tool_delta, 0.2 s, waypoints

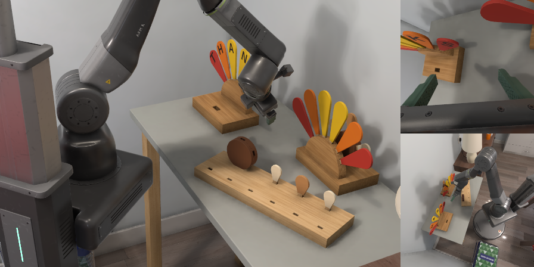R 171 776 1479, 11 71 69, 57 52 -63, 102. Base. Camera 934, 1 51 86, 100 -1 0

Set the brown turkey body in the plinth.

R477514478490509487500 B500500500
